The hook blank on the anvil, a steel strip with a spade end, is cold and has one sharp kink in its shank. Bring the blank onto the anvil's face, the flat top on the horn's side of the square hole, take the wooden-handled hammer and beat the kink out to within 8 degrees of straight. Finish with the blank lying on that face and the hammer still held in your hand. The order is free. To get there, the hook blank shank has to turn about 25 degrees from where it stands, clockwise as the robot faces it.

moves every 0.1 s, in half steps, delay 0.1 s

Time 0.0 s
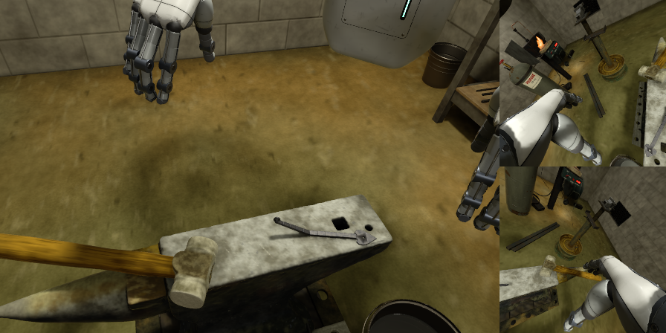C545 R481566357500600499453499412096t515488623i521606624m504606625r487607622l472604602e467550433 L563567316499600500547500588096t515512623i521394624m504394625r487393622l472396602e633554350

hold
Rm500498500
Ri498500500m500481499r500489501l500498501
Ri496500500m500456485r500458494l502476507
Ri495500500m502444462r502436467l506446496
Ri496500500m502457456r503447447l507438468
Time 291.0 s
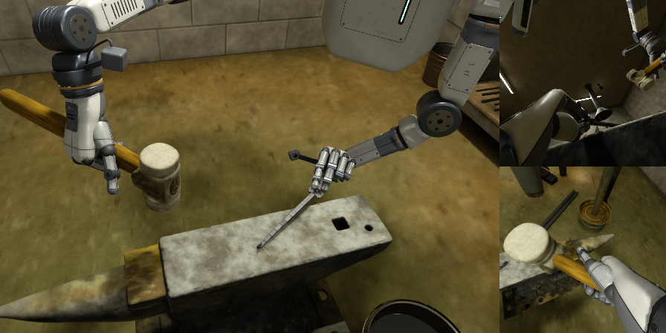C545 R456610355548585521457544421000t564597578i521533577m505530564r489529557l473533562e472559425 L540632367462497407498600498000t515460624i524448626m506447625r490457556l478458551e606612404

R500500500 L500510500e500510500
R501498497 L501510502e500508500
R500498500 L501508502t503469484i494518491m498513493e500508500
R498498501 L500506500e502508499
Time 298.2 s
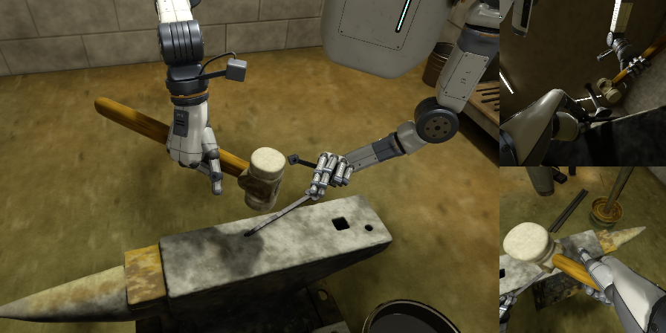C545 R493615361548585521458543420000t563597578i521533577m505530564r489529557l473533562e468568438 L540635366462497407498600497000t516459624i524447626m508447625r490457556l478458551e607615404

R496492499
R478506499494500496500
R461522496
R451530498
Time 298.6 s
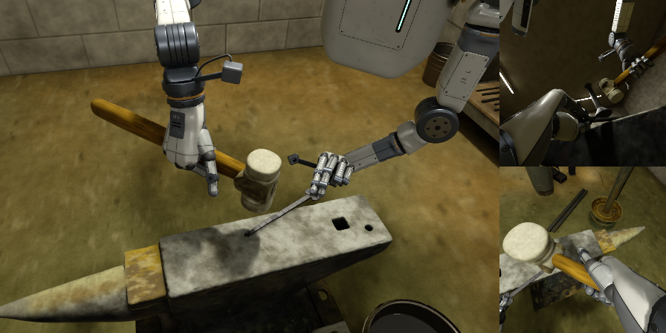C545 R489619361548585521458544421000t563597578i521533577m505530564r489529557l473533562e468569438 L540635366462497407498600497000t516459624i524447626m508447625r490457556l478458551e607615404

R454532496
R474540498
R493546498494500496500
R504536499
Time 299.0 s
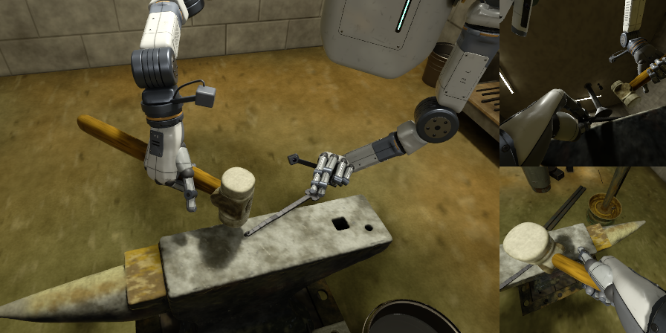C545 R483629361548585522458544421000t563597578i521533577m505530564r489529557l473533562e470572438 L540635366462497407498600498000t516459624i524447626m508447625r490457556l478458551e607615404

R506518494
R516500480
R526492470
R530490464
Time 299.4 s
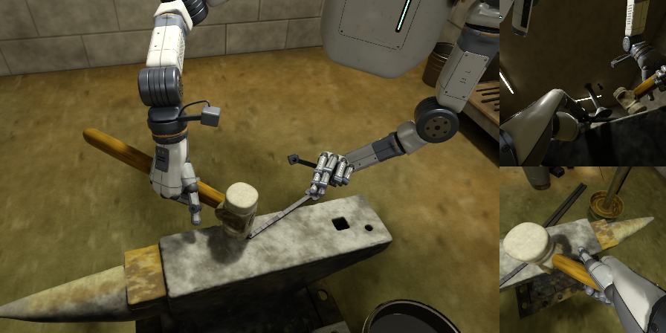C545 R486633357548585522458544421000t563597578i521533577m505530564r489529557l473533562e472574434 L540635366462497407498600497000t516459624i524447626m507447624r490457556l478458551e607615404

R526490470
R515488482
R504484494 Lt502469483i495518492m498513493
R495464504
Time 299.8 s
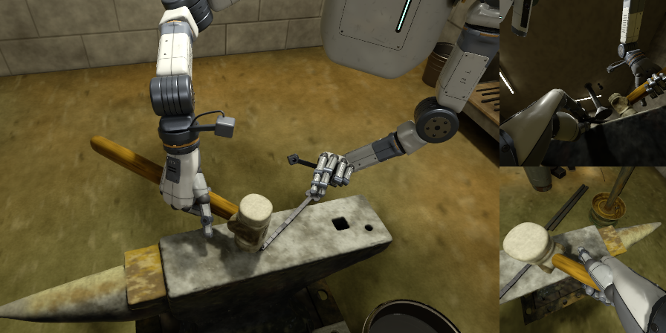C545 R490633353548585522457544421000t563597578i521533577m505530564r489529557l473533562e474575430 L540635366463497407498600497000t515459624i525447626m506447624r490457556l478458551e607615404

R493440511492500494500
R500430519e477474520 Lt505477487
R511436528e477474527 Lt505482490i493512494
R517440532e481480530
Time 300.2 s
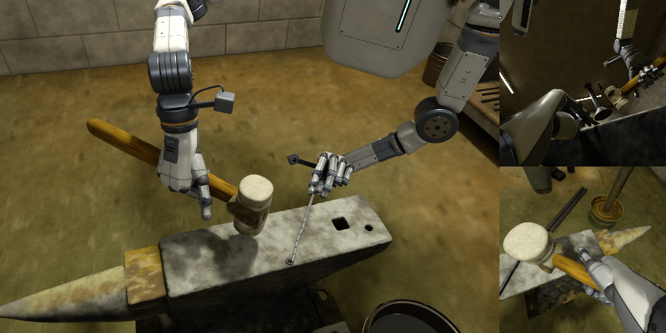C545 R490622357548585521457544421000t563597578i521533577m505530564r489529557l473533562e470570434 L540635366462497407498600498000t514446619i527452625m502452622r490457556l478458551e607615404

R517444532e485484524
R510460518e490486514
R502480506
R498490501
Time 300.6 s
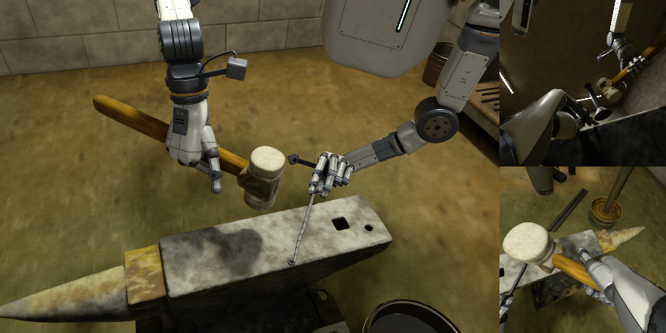C545 R493615362548585521457544421000t563597578i521533577m505530564r489529557l473533562e468567438 L540635366462497407498600498000t513446618i526451625m502452622r490457556l478458551e607615404

hold
Lt505486492m503508495
L502500499500508500500t504490495i494511495m503506497
L504500499500518500500t503493497i494510496m502505497
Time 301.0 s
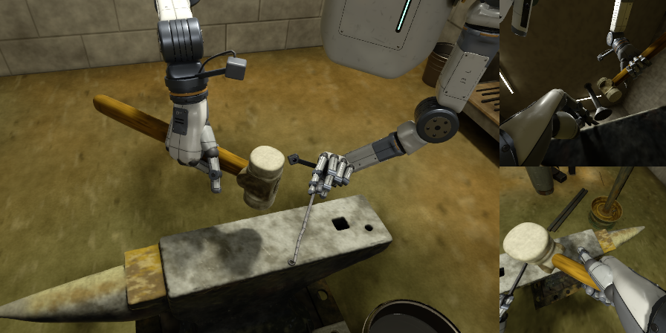C545 R493615362548585521458544421000t563597578i521533577m505530564r489529557l473533562e468567438 L540635366460497408498600498000t516446619i528449625m506451623r490457556l478458551e608615403

R499490498 L506498498498522501500t501494498i493510496
L504498501500520500500t501495498i494510496m500505498
L503498501500512500500t501501500i495506497m500501499r500501502l500501501
Lt501513503i498499499m501493501r500502506l501502505
